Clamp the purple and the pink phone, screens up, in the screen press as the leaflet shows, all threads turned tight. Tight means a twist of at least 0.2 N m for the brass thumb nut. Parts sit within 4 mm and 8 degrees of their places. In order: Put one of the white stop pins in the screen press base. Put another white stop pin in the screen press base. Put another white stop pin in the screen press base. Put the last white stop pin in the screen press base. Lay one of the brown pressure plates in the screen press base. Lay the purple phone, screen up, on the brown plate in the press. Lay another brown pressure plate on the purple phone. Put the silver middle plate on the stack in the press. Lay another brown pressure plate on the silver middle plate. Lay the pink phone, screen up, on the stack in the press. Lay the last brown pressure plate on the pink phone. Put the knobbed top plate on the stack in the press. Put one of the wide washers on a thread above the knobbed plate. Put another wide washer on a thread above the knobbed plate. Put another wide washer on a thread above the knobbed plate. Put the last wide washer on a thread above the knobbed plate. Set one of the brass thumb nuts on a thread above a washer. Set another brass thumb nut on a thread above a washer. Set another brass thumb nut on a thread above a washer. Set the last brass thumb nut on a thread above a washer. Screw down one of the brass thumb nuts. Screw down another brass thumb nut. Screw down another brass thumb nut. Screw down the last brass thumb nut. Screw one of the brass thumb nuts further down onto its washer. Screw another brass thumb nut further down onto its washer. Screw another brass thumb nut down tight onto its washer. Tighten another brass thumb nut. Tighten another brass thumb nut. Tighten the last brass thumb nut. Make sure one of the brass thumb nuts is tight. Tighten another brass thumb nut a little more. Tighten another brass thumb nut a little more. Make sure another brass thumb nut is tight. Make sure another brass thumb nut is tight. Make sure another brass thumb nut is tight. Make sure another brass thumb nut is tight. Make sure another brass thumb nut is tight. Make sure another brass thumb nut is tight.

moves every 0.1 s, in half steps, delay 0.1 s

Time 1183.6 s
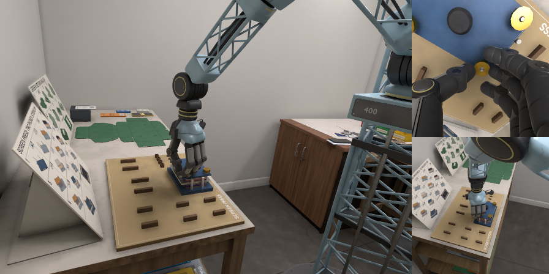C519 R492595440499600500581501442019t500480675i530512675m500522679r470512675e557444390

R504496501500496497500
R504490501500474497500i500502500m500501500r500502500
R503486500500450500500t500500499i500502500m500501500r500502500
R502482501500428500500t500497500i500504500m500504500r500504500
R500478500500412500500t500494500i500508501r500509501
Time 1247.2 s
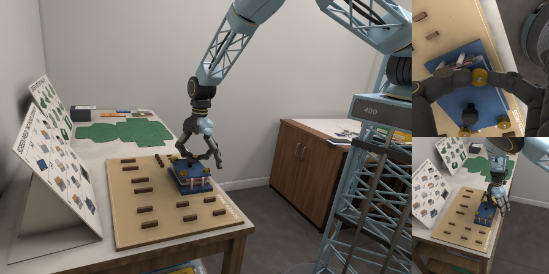C519 R501601475500600500600500494017t500477657i530595676m500518659r470595676e548449410

R500498500500534500500
R500498500500540500500
R500498500500538500500
R500498500500524500500
hold
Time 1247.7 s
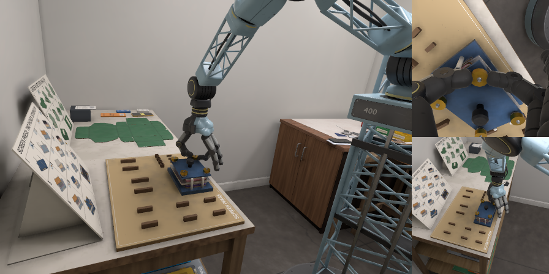C519 R501601475500600500594500465017t500477657i530595676m500518659r470595676e548451407

hold
hold
Rt500510495m500483491r500499501
R500496500t500504498m500493497r500500501
Rt500499500m500499500r500500499
Rm500500499r500500499
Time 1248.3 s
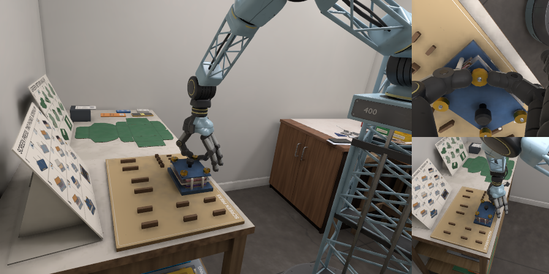C519 R501601475500600500593500464019t500476658i530595676m500519660r470595676e548451407

Rt500499499m500500499
R500498500m500500499r500501500
Rt500497499i500502499m500502499r500502499
Rt500493500i500511494m500507499r500510495
Ri500517491m500508500r500519490
Rt500497501i500520488m500506501r500518490
R501488498t500500501i500516489m500502501r500517488
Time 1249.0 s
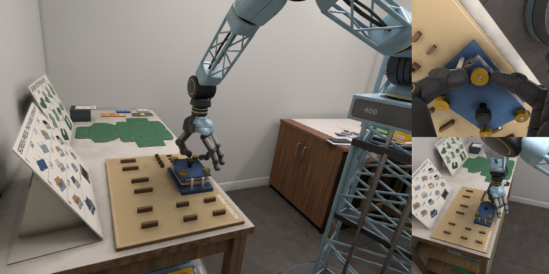C519 R501600475500600500593500464031t500471657i530604672m500525659r470604671e548451407

R501470498i500510492r500512491
R505456491500486500500i500509493m500499500r500509493
R510452479500466500500r500505496
R516466466500450500500i500504496e526456485
R516484456500438500500i500502498r500501499e522464487
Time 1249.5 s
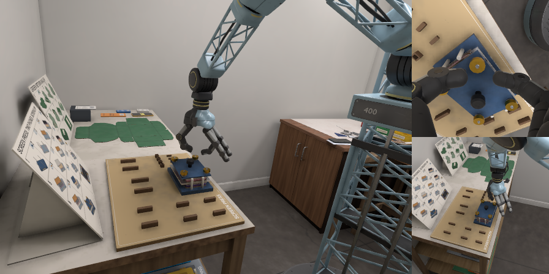C519 R502591472500600500598500480033t500470658i530623658m500527660r470624658e553441405

R519496450500428500500
R520500449500420500500
R525504445500418500500
R524510444500418500500
R521516447501422498500
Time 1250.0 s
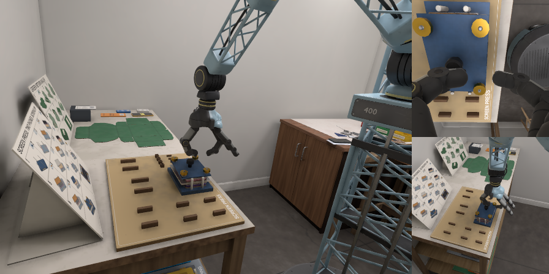C519 R508591458499600500587501549033t500470658i530625657m500527660r470624657e559431406

R519518453501430498500
R516516463500446500500
R509512477498466499500
R505506488498484499500
hold
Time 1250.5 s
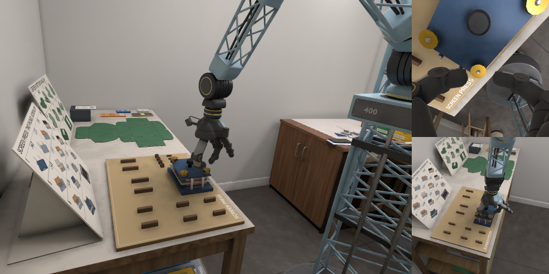C519 R512595449500600500553500585033t500470658i530625657m500527660r470624657e560429407

hold
hold
R500514500500500500500
R502526501
R502528501
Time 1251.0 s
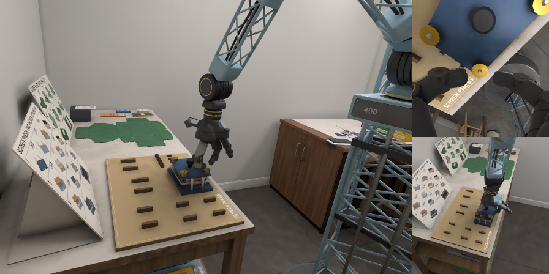C519 R512597448500600500551500586033t500470658i530625657m500527660r470624657e558431408

R499520502
R500512500
hold
hold
R500498500
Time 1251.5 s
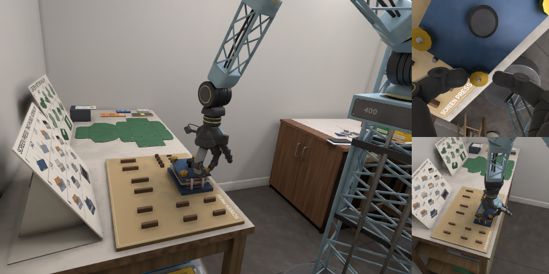C519 R512601449500600500551500586033t500470658i530625657m500527660r470624657e557433409

Rt500502500m500498500
Rt500505500m500495500
Rt500509500m500491500
Rt500511500m500489500
Rt500503500m500495500
Rt500498499m500499499
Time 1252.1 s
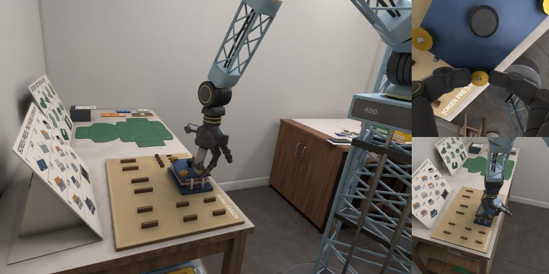C519 R512601448500600500551500586020t500477659i530625657m500520661r470624657e557432409

Rt500503496i500497503m500490494r500497503
Rt500509493i500493506m500482489r500493506
Rt500514492i500493506m500477486
R500498500500506500500i500492506r500492506
R500496500500516500500t500515493i500492506m500477487r500492506
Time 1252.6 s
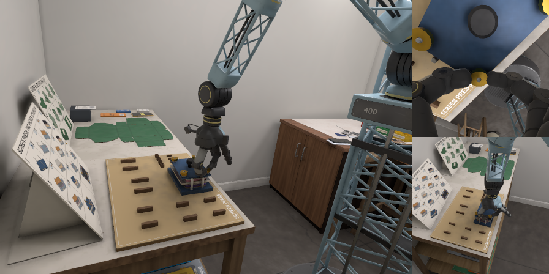C519 R512601449500600500553500585018t500476657i530618663m500517659r470617663e557433409

R500496497500526500500i500492506r500492506
R500498497499532502500i500492505r500492505
R500498500500534500500i500492505r500492505
R500498500500534500500i500492505r500492505
R500498500500522500500i500492505r500492505
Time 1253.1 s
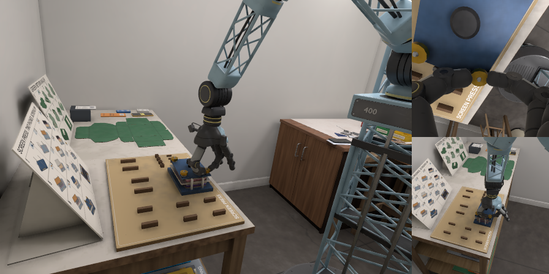C519 R512601448500600500574500567018t500477657i530606671m500518659r470605671e557434405

Ri500492504r500493504
hold
hold
Rt500507496i500501500m500487494r500501500
R500496500t500499500i500503499m500499500r500502499
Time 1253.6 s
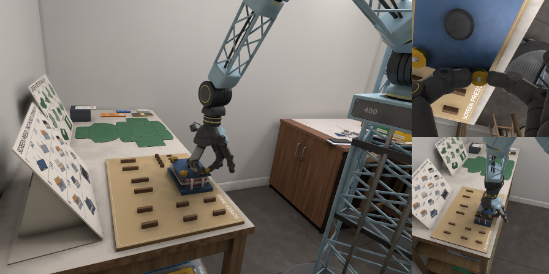C519 R512601448500600500576500565018t500477657i530598675m500518660r470599675e557434404

Rm500500501
Rm500500499
R501498498500502500500t500500499m500500499
Rt500499500m500500499
Rt500495500i500502499m500504499r500501499
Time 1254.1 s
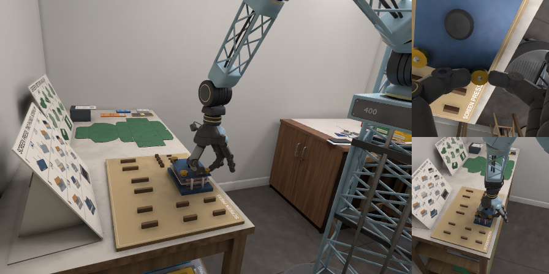C519 R512600448500600500577500564022t500475658i530600674m500520661r470601674e557434404

Rt500492501i500513492m500508499r500512492
Rt500494500i500515490m500508499r500516490
Rt500498500i500518487m500504500r500516489
R500488500t500501500i500513490r500513490e506496490
R500468500t500502500i500509493r500509493
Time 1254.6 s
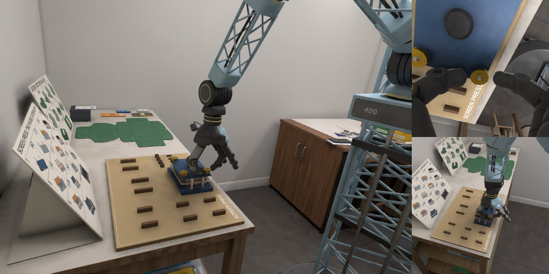C519 R512599448500600500577500564035t500469658i530619662m500528660r470618663e558434403

R496456499500484500500i500505496
R491454498500460500500r500503497
R488468495500438500500
R485484493500426500500i500501499r500503497
R482496493500418500500
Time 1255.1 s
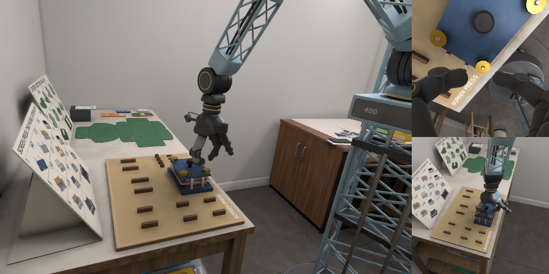C519 R510590447500600500544500590033t500471658i530624658m500528660r470621660e562426407

R480500493500412500500
R480500493500410500500
R481500492500412500500
R481500492500412500500
R482500493500412500500
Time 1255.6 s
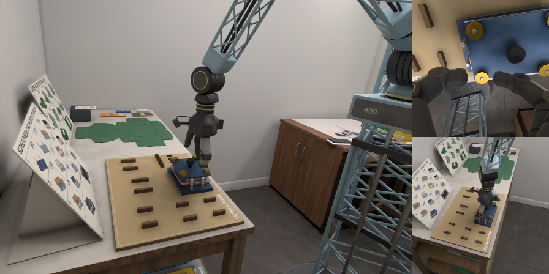C519 R504590445500600500463500593033t500471658i530625657m500528660r470622659e560424417

R482500493500410500500
R481500492499410502500
R481502492499412502500
R482504493500412500500
R482508493500412500500
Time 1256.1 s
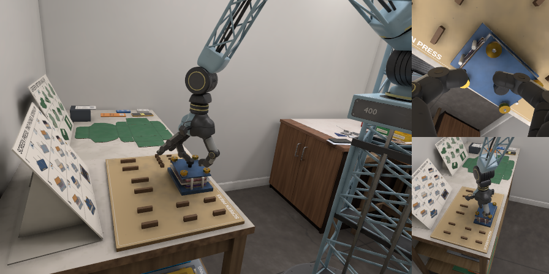C519 R499591443500600500406500534033t500471658i530625657m500528660r470622659e559423428

R481508492500412500500
R481508492500412500500
R481508492500410500500
R482510493500414500500
R484508494500422500500
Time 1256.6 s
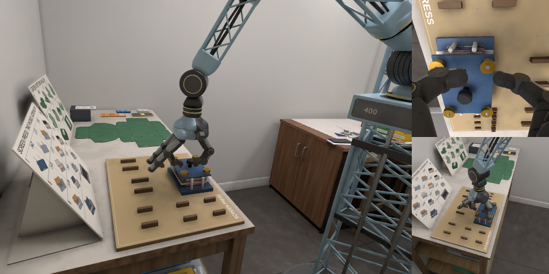C519 R494593441500600500412500453033t500471658i530625657m500528660r470622659e556426439

R488508495500440500500
R491508495499460502500
R494506498499480502500
R498504499500494500500
hold
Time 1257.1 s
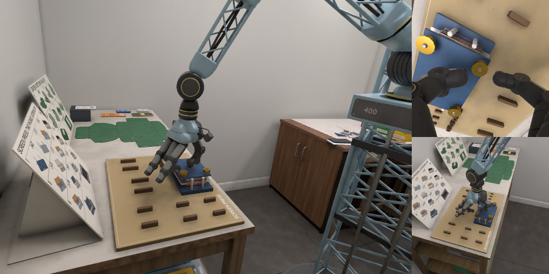C519 R492595440500600500432500426033t500471658i530625657m500528660r470622659e555429443

hold
R502502501
R503512500
R503524497
R500526497
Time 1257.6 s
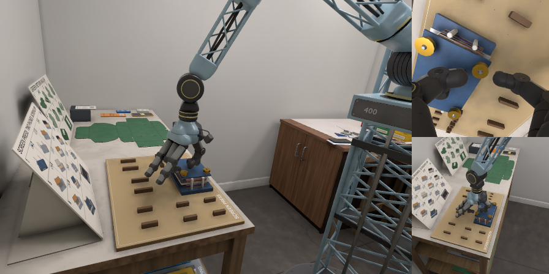C519 R492598440500600500432500427033t500471658i530625657m500528660r470622659e554430443

R500520500
R500510500
hold
hold
hold
Rt500503500m500497500r500502498
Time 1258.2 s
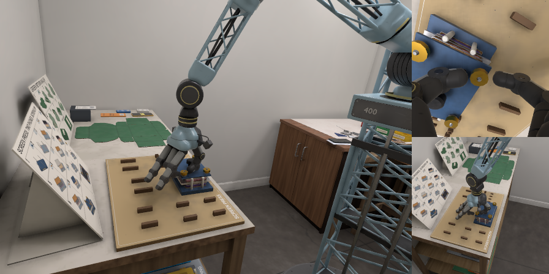C519 R492601440500600500432500427033t500471658i530625657m500528660r470622659e553433443

Rt500507500m500493500
Rt500510500m500490500
Rt500511500m500489500
Rt500498499m500499499
Rt500502496i500495504m500492494r500501499
Rt500508493i500493506m500483489r500497502
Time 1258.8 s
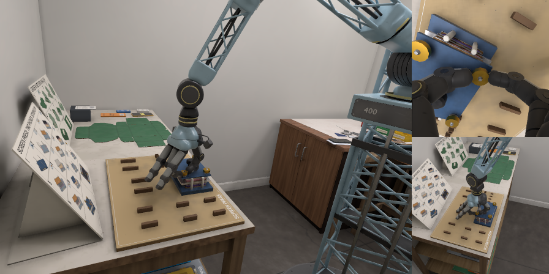C519 R492600440500600500432500427020t500477659i530625657m500520661r470621660e553432443

Rt500513492i500493506m500479487r500493505
R503498500500504500500i500492506m500482490r500493506
R503498500500510500500t500515494i500492506m500479490r500495503
R500498500500520500500i500492506r500498501
R500498500500528500500i500492505m500479489r500497502
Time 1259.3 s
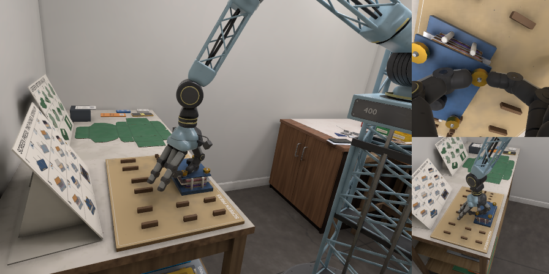C519 R492601440500600500428500430018t500477657i530613666m500518658r470610669e552433442

R500500500500534500500t500513494i500492505m500480490r500493504
R500500500500536500500t500513493i500492505m500479488
R501500498500528500500t500514493i500492505m500478488r500495503
Rt500513494i500493504m500480490r500495502
Rt500514493i500496502m500478488r500496502
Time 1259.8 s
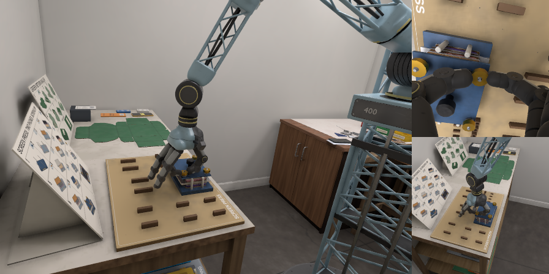C519 R492601440500600500413500451018t500477657i530603673m500518659r470603673e552433439

hold
Ri500499500r500496502
R500500500500510500500i500498500
R500500500500528500500
R500500500500540500500i500497501r500498501
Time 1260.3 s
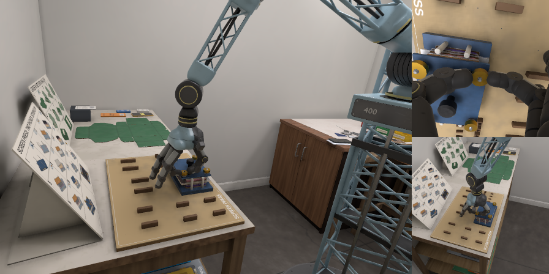C519 R492601440500600500410500456018t500478657i530597675m500519659r470597676e552433437

R500500500500544500500
R500500500500534500500t500512494i500498501m500480489r500498500
R500500500500518500500t500514493m500478488
Rr500499500
hold
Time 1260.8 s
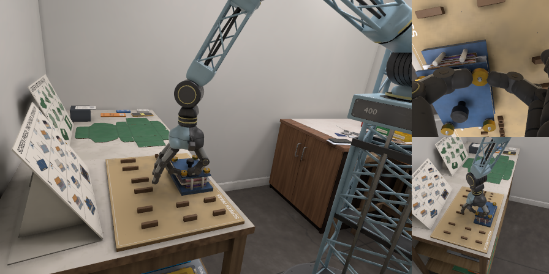C519 R492601440500600500402500482018t500477657i530595676m500519659r470594676e552433434

hold
R500500500500518500500
R499500502500534500500e501502474
R500500500500540500500
R500500500502538501500
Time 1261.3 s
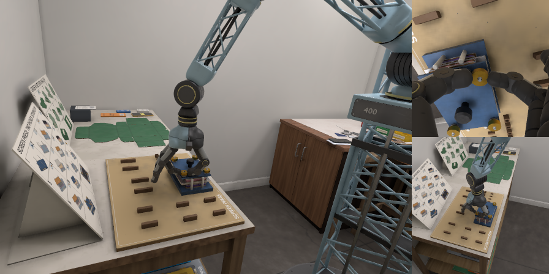C519 R492601440500600499400500497018t500477657i530595676m500519659r470594676e553433431

R500500503502526501500
hold
hold
hold
Rt500510496m500482491
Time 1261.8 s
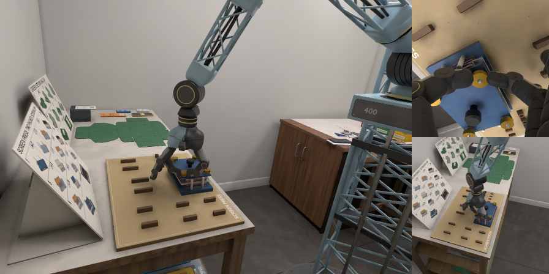C519 R492601439500600500401500512017t500478657i530595676m500519659r470594676e553433428

R501498508t500503499m500493498
Rt500499500m500499500
Rm500500499
R500500506t500500499m500500499
Rt500500499m500500499
Rt500498499m500502499
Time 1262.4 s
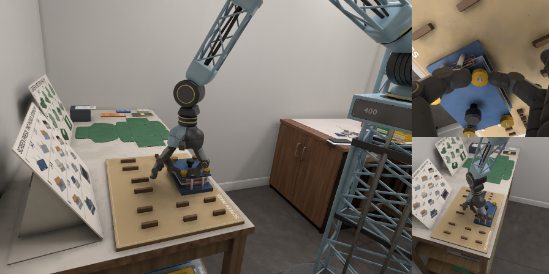C519 R492600439500600500401500512022t500476657i530595676m500521660r470594676e553433428

Rt500494500i500510495m500506499r500510495
Rt500493501i500519489m500507499r500519489
Ri500520488m500505500r500520489
R500488500t500499501i500519487m500502501r500519487
R502470501i500513490m500500501r500512491
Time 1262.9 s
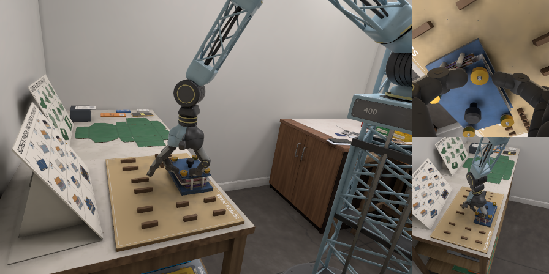C519 R492600440500600500401500512035t500469657i530612666m500528659r470613666e553432428

R498456512500486500500r500509493
R491454526500468500500i500505496
R482466543498452499500
R479484553498440499500r500501499
R474498562500430500500
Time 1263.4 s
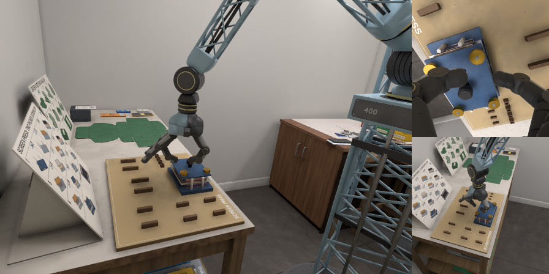C519 R490591445500600500400500491034t500470658i530624657m500527660r470624657e556427435

R471506568500422500500
R473514569500422500500
R474520564500428500500
R480518548500444500500
R487516531502462501500
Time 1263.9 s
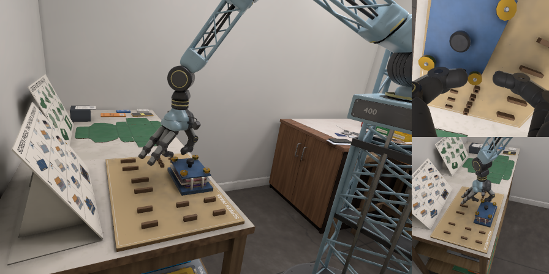C519 R482594463501600500433500425033t500470658i530624657m500527660r470625657e553434459

R494510516500480503500
R499504504
hold
hold
R500512500500502500500
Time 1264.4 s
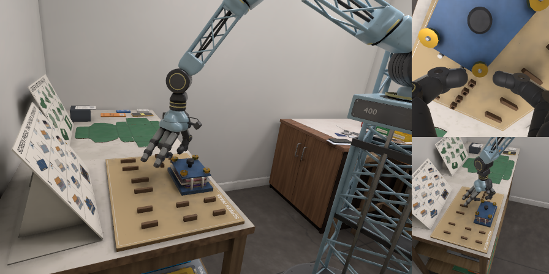C519 R481595466500600500444499417033t500470658i530624657m500527660r470625657e553435461

R500526500500504500500
R500528500
R498520499
R500510500
hold
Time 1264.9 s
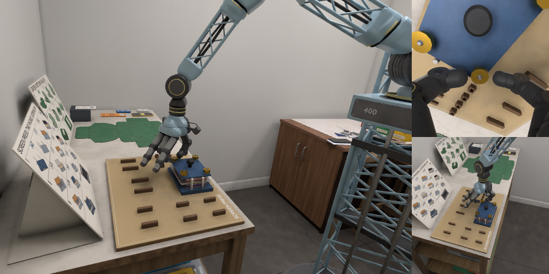C519 R481601466500600500442500418033t500470658i530624657m500527660r470625657e551439461

hold
hold
Rt500503500m500496500
Rt500507500m500493500
Rt500510500m500490500
Rt500511500m500489500
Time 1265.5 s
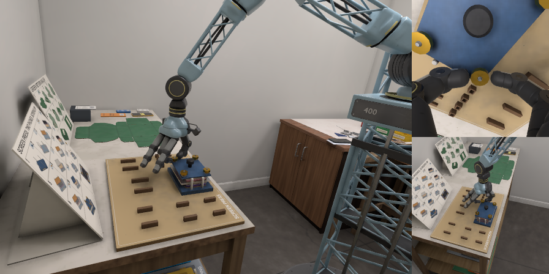C519 R481601467500600500442499418023t500475658i530624657m500522660r470625657e551439462

Rt500498500m500495500
Rt500501497i500497502m500492495r500497502
Rt500507494i500493506m500483489r500493506
Rt500514492i500492506m500477485r500493506
R502498501500504500500t500513493i500492506m500479487r500492506
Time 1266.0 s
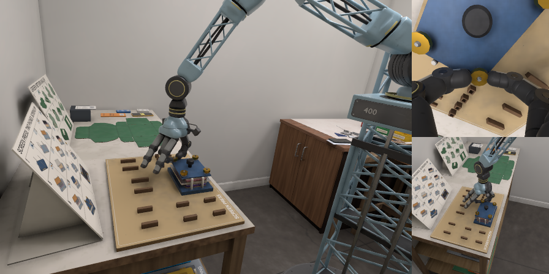C519 R481601466500600500442500418018t500477657i530619661m500518659r470620661e551439461

R500498500500512500500t500515493i500492506m500477487r500492506
R501496498501520498500i500492505r500492506
R501496498500528500500i500492505r500492505
R500498500500534500500i500492505r500492505
R500498500500536500500i500492505r500492505
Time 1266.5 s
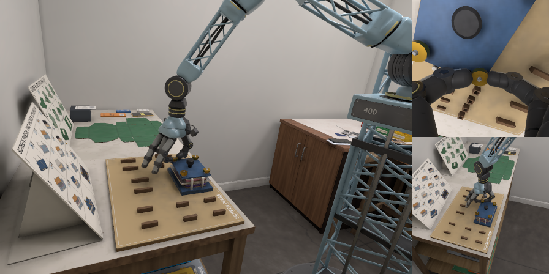C519 R481601466500600500427500432017t500477657i530607669m500518659r470607670e550439458

R500498500500528500500i500493504r500492505
R501498498500514500500i500492504r500492504
Ri500493504
hold
Ri500496502r500496501
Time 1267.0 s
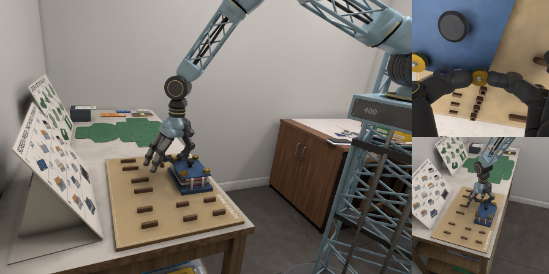C519 R481601467500600500419500442017t500477657i530597675m500518659r470598675e550439457

R500498500500510500500
R500498500500528500500
R502498501500542500500
R502498501500546500500
R501498498500534500500
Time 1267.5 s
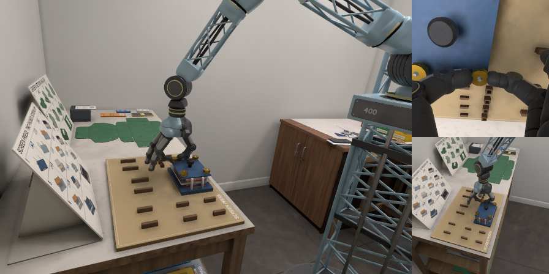C519 R481601467500600499407500464017t500477657i530594676m500518659r470594676e550439454

R500498500501518498500
hold
hold
R500498500502518501500
R500498500502536501500
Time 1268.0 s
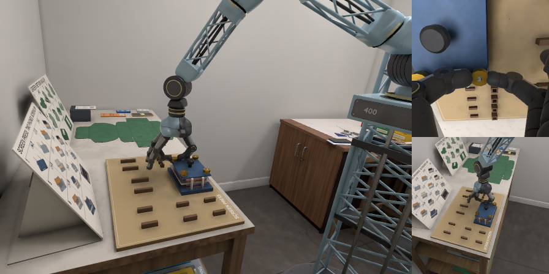C519 R481601467500600500403500476017t500477657i530594676m500518659r470594676e549440451

R501498498500544500500
R500498500500544500500
R500498500500528500500
hold
R500500500500504500500
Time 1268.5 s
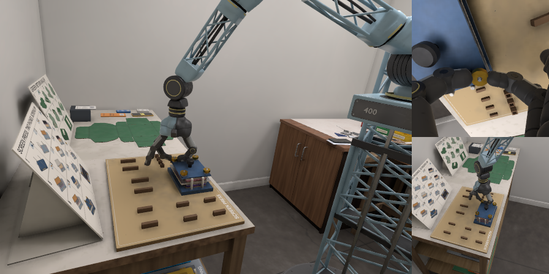C519 R481601467500600500400500503018t500477658i530594676m500519660r470594676e549440447

hold
hold
R500498500t500511495m500481491
R500496500t500504498m500493497
Rt500499500m500499500
